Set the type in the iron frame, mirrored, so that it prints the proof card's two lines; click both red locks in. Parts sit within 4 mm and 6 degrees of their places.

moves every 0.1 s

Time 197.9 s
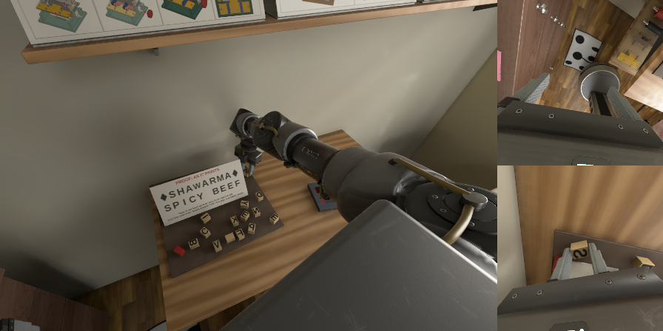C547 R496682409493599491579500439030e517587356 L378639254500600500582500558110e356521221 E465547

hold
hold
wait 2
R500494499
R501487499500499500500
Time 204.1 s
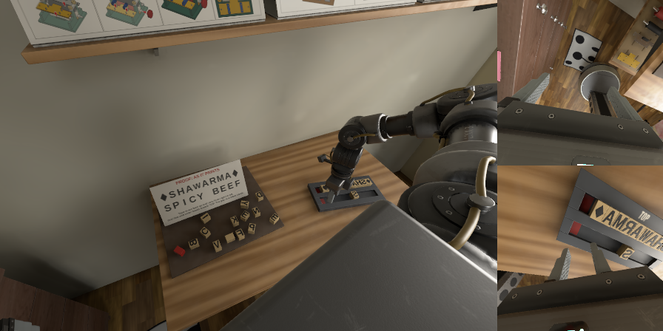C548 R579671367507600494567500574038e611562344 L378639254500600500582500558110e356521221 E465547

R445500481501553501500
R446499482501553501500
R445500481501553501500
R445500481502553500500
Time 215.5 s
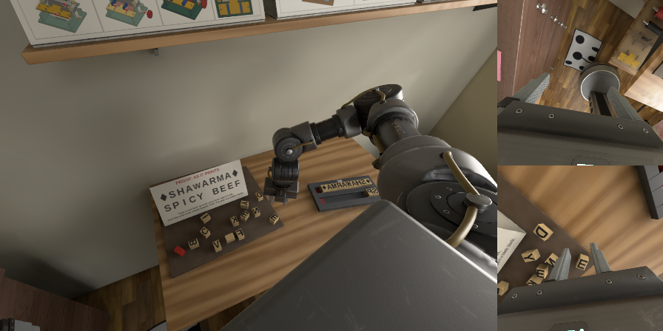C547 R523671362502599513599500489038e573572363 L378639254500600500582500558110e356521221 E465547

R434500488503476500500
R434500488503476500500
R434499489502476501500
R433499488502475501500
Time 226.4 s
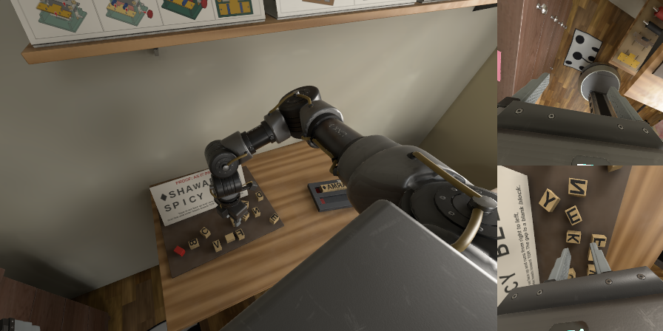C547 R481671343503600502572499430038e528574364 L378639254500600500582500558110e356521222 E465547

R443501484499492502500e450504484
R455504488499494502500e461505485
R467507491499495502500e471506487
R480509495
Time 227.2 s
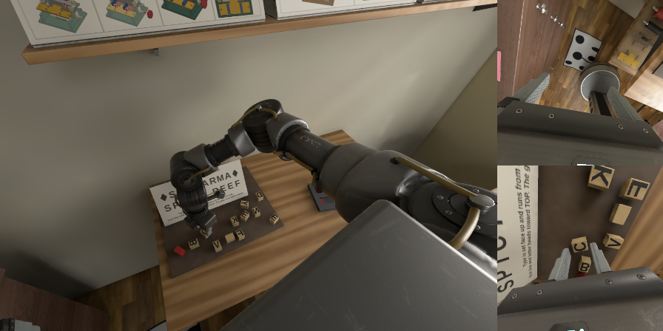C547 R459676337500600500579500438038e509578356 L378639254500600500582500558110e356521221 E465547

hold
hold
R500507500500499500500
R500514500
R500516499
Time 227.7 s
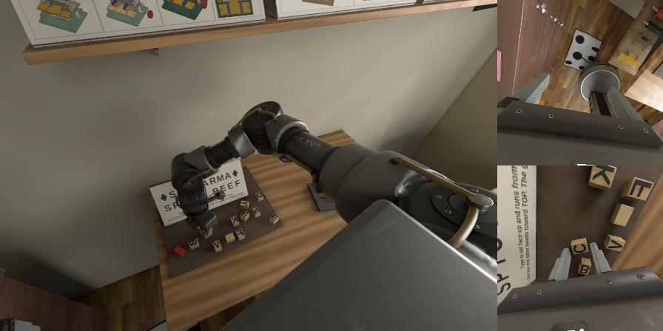C547 R459679337500600500579500439038e509580355 L378639254500600500582500558110e356521222 E465547

R499511500
R500507500
R500503500500499500483
R500502500
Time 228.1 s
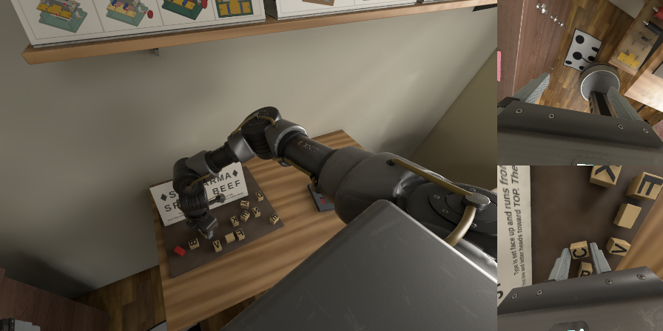C547 R459682337500600500579500439038e509583354 L378639254500600500582500558110e356521222 E465547

R500501500500500500500
hold
hold
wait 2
R500494500
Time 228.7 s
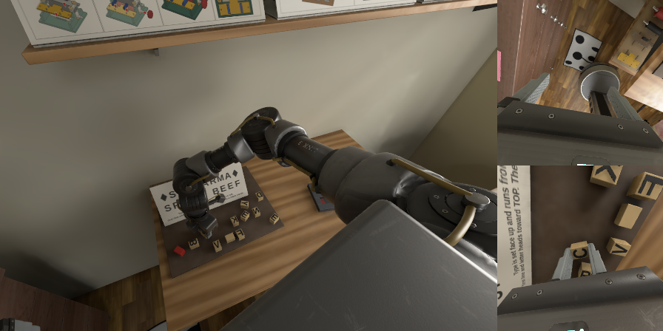C547 R459682337500600500579500439029e509583354 L378639254500600500582500558110e356521222 E465547

R501486500
R504475502500498500500
R512471503500494500500
R529474508499486499500
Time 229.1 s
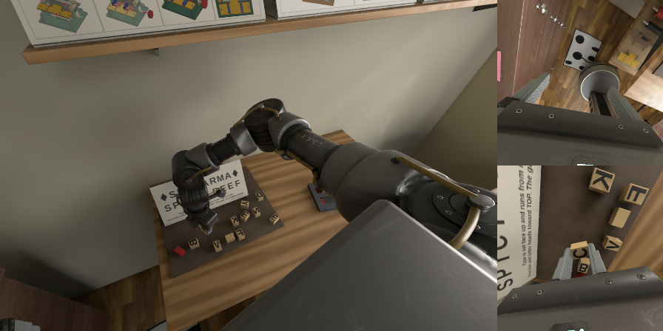C547 R461674338500600500581500442029e512577357 L378639254500600500582500558110e356521222 E465547

R547483512499478498500e537479519
R560492517499472498500
R565497519499468498500
R568500519499467498500
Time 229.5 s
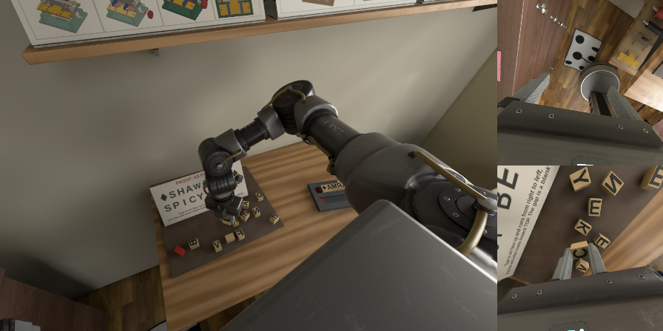C547 R483669344502600500597498475029e530570365 L378639254500600500582500558110e356521221 E465547

R567499518500467498500
R567500518500467498500e559488505
R568500519500467498500e561487501
R567500519500467498500e561489496
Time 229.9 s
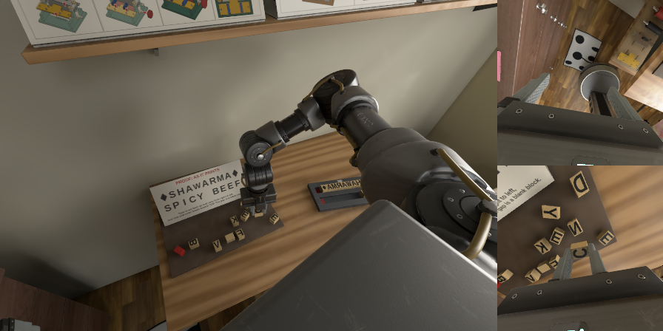C547 R511669352505600501598495522029e555565367 L378639254500600500582500558110e356521221 E465547

R568500518501467498500e565491491
R568500519501467498500e566491486
R568500519501467498500e572498478
R567500519502467499500e569497472
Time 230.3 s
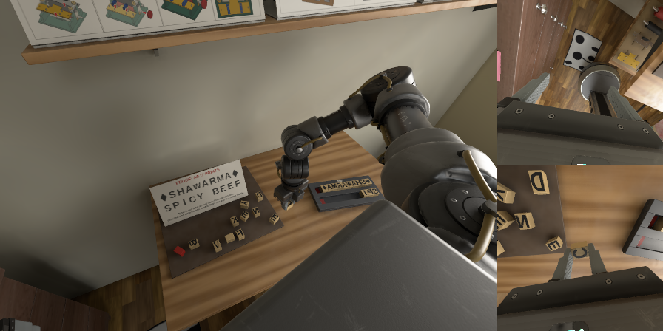C548 R535669358506600504581493559029e582563361 L378639254500600500582500558110e356521221 E465547

R568500518502467499500
R567499519502466499500
R567500519502466499500
R567500519502467499500
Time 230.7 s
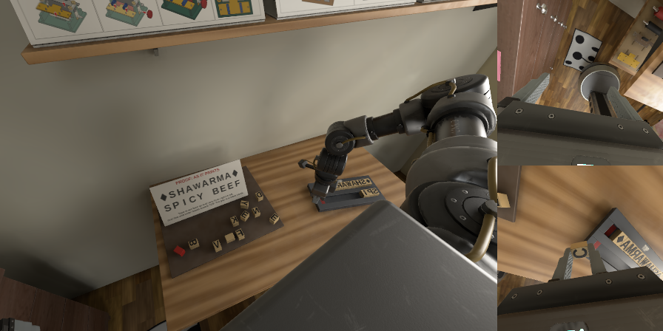C547 R566669367504599509540490591029e608560347 L377639254500600500582500558110e356521221 E465547

R567500518502467499500
R561500517503469500500
R555502515503472500500
R544505512502478500500
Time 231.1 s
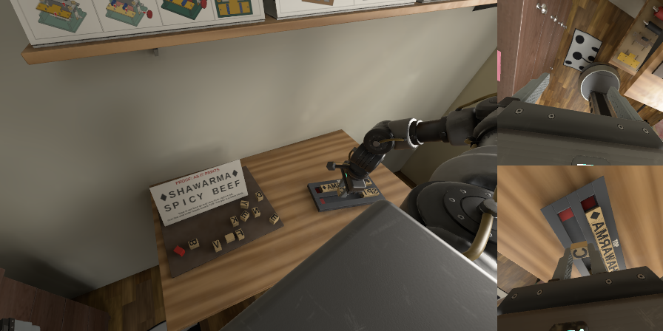C547 R591670374500599513499487599029e623558332 L377639254500600500582500558110e356521221 E465547

R531507509501484500500
R517509505501491499500
R506509503
R500506500500499500500
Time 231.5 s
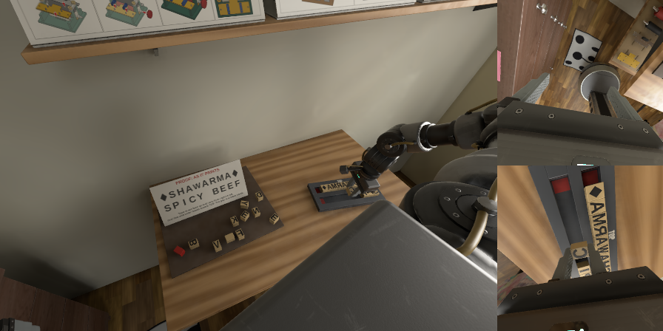C547 R600673376498599514484486598029e624559331 L378639254500600500582500558110e356521221 E465547

hold
R500500500
R500500500
hold
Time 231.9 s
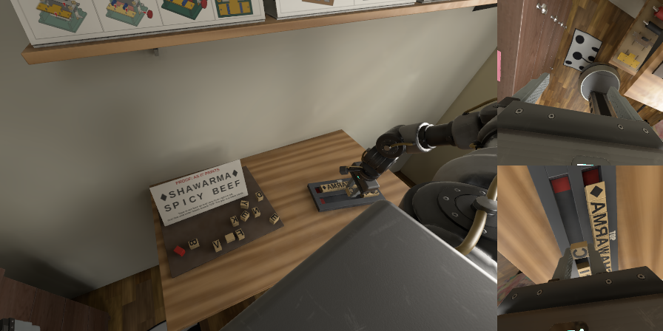C547 R600674376498599514483486598029e623559331 L378639254500600500582500558110e356521222 E465547

hold
R500508500
R500514499
R501514496
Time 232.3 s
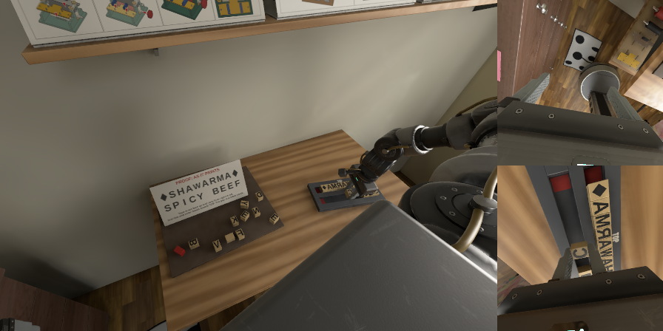C547 R600677376498599514483486598029e622560333 L378639254500600500582500558110e356521222 E465547

R502509495499500500500
R502508497493499499500
R502507500488499498500
R502506501489500497500
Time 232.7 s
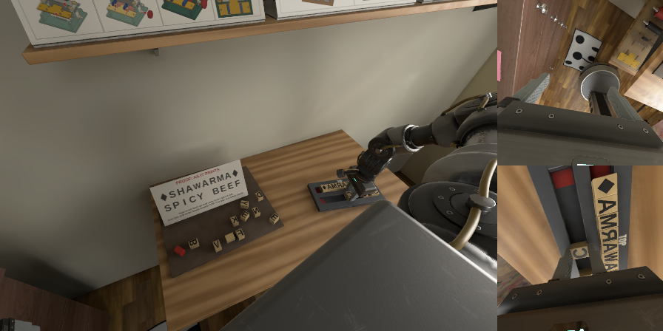C547 R601680376499600503482497598029e618561338 L378639254500600500582500558110e356521222 E465547

R502504501494501498500
R502501500
hold
R500500500
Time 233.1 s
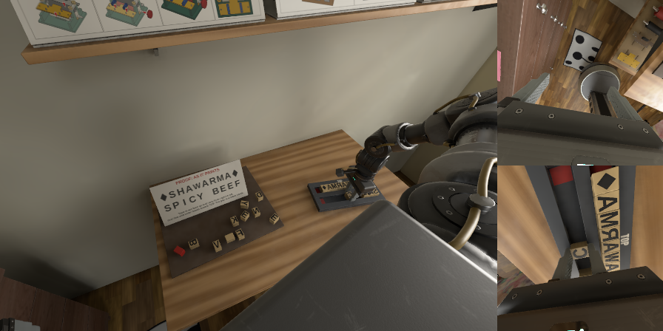C547 R601681376500600501483499599029e615562340 L377639254500600500582500558110e356521222 E465547

hold
R500500500499500500510
R500499500499500500509
hold
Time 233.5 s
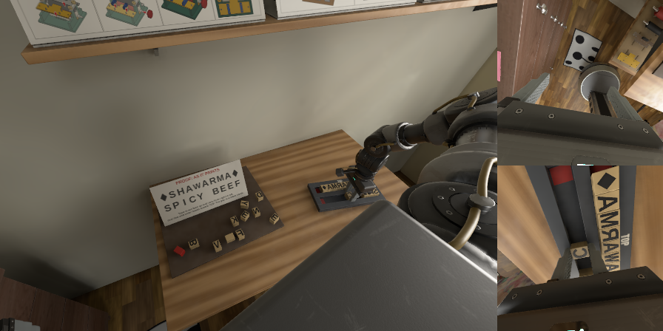C548 R601681376500600499483501599038e615562340 L378639254500600500582500558110e356521221 E465547

hold
R499498500
R499493500
R498487500
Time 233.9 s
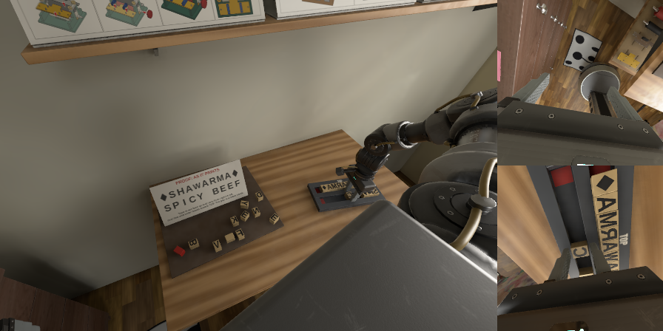C548 R601679376500600500483500599038e616562340 L378639254500600500582500558110e356521221 E465547

R491481499500504500500
R480478498500511500500
R461482497500520500500
R445489495500528500500
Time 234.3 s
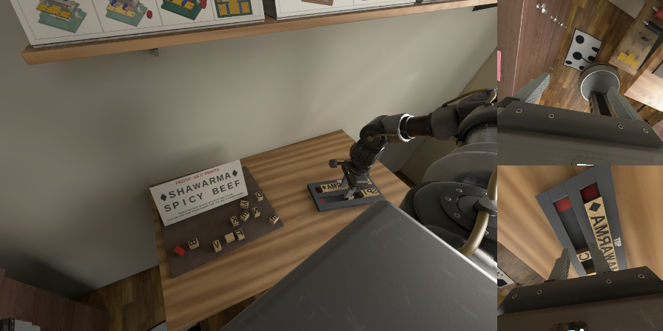C547 R590672375500600500503500600038e617560339 L377639254500600500582500558110e355521222 E465547

R433496494500533500500
R430499494500535500500
R430500494499536500500
R430500494499537500500
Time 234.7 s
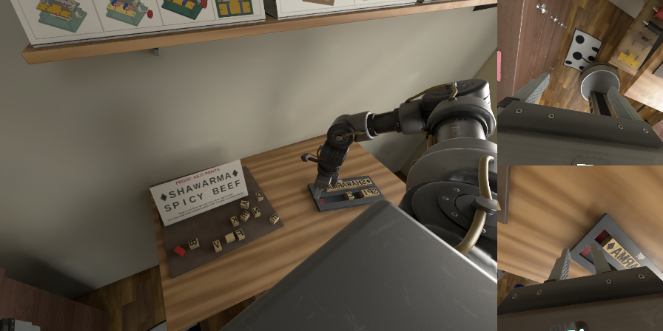C548 R562671373500600500550500587038e606562349 L378639254500600500582500558110e356521221 E465547

R430500494500537500500
R430500494500537500500
R430500494500536500500
R430500494500536500500
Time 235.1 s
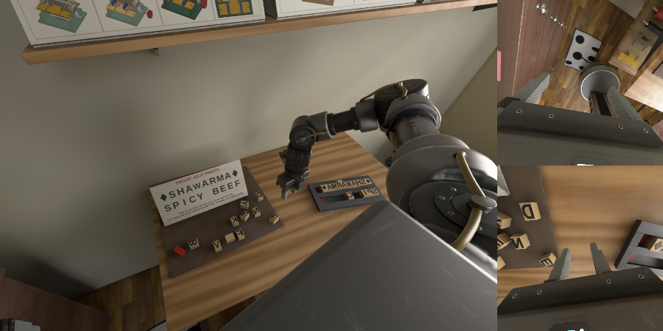C547 R537671371500600500582500557038e586567359 L378639254500600500582500558110e356521222 E465547

R430500493500537500500
R432500494500536500500e440510514
R435500494500534501500
R442502495500530500500
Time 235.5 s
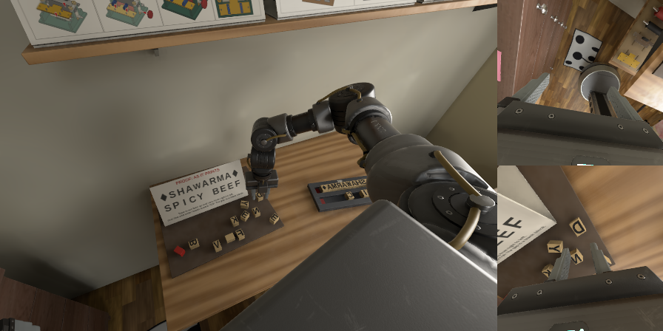C547 R506672368500600500600500504038e562572365 L378639254500600500582500558110e356521222 E465547

R454505496500524500500
R467508497500517500500
R483509498500510501500
R494509499
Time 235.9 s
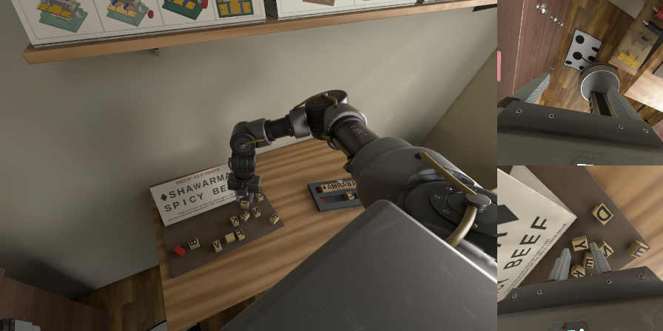C547 R495675367500600500599500483038e548577365 L378639254500600500582500558110e356521222 E465547

R500507500
R500503500
hold
hold
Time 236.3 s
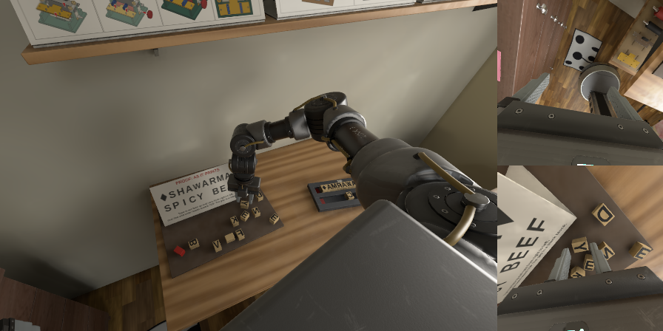C547 R494676367500600500599500483038e548578365 L378639254500600500582500558110e356521221 E465547

hold
hold
R500507499500499500500
R500514499
R500516499500499499500
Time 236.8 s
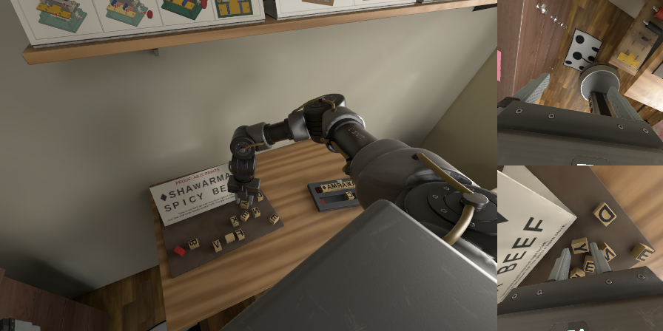C547 R494678367500600500599500484038e547580365 L377639254500600500582500558110e356521222 E465547

R500512500
R500507500
R500503499500500501483
R500501499
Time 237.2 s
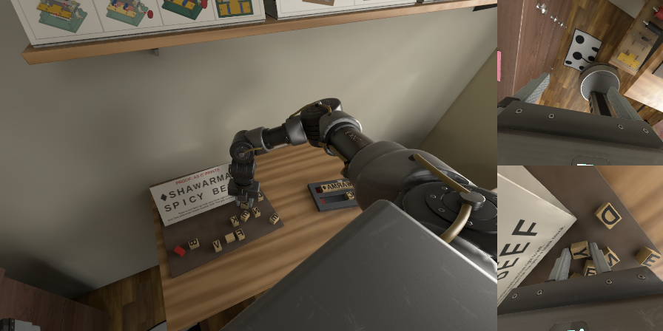C547 R494682366500600500599500485038e546582364 L378639254500600500582500558110e356521221 E465547

R500501500
hold
hold
hold
hold
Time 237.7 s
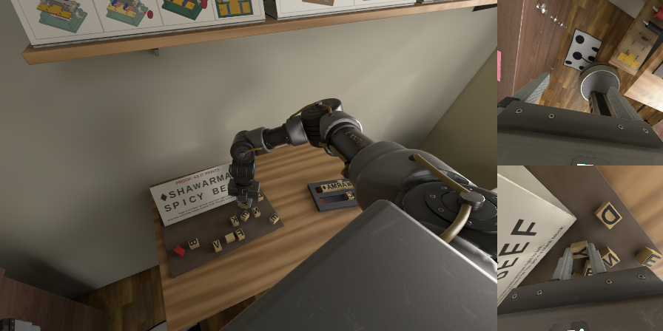C547 R494682367500600500599500485029e546582364 L378639254500600500582500558110e356521222 E465547

R500494500
R501486500500499500490
R504476501500498499500
R511471501500494499500
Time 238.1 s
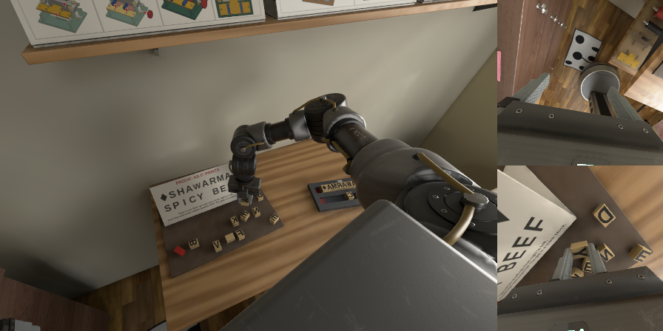C548 R495676367500600500599500487029e548579365 L378639254500600500582500558110e356521221 E465547

R528475502500485499500e525477505
R546483504500476498500
R560491505500468498500
R566496506500465497500
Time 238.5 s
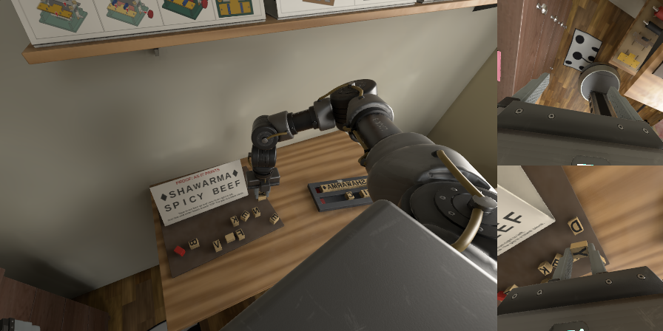C547 R511669368502600501599498517029e562570366 L378639254500600500582500558110e356521222 E465547

R569500506501463497500
R568500506501463497500
R568500505502463498500
R568499506502463498500
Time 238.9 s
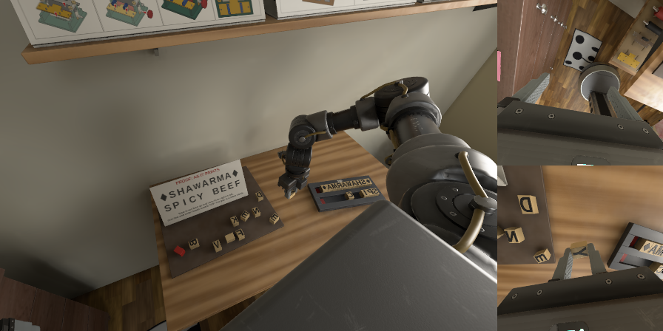C547 R542669371505600505573493568029e586566360 L378639254500600500582500558110e356521221 E465547

R568500506502463498500
R568500506502462498500
R569500506503462499500
R568500506503463499500
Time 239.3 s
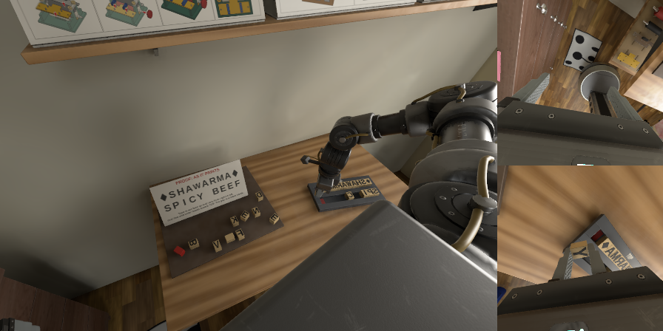C548 R570669373503599510528490595029e608562347 L378639254500600500582500558110e356521221 E465547

R564501505503465500500
R556502504503469500500
R544504504502476500500
R531507503502482500500
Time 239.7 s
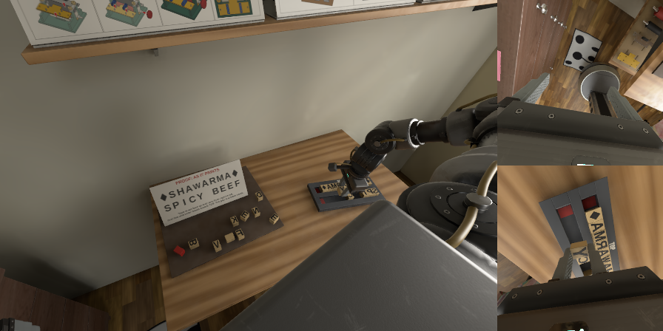C547 R591671375498599513489487599029e622559334 L377639254500600500582500558110e355521222 E465547

R516509502501490500500
R506510501
R500507500
hold
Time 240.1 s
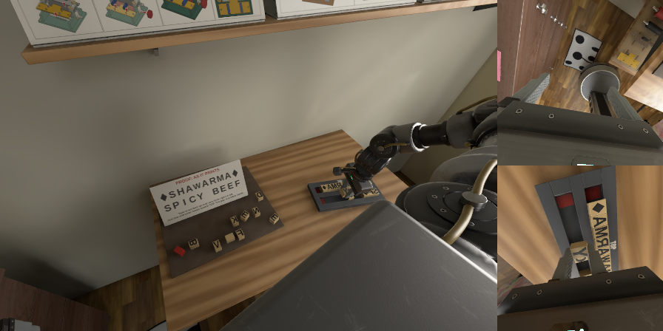C548 R594674375497599514484486598029e622559333 L378639254500600500582500558110e356521221 E465547

hold
R500499500500499500500
hold
R500500500
hold
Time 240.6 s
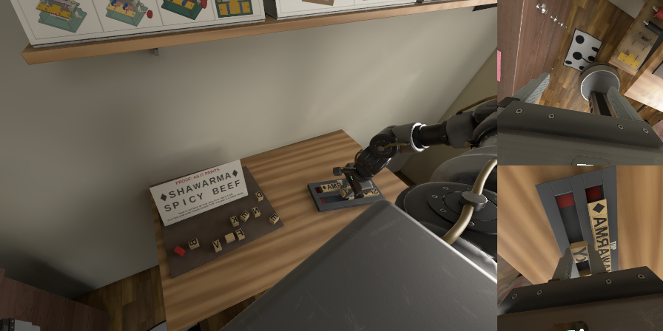C547 R594674375497599514483486598029e622559333 L378639254500600500582500558110e356521221 E465547

hold
R501507500
R501513500
R502514497
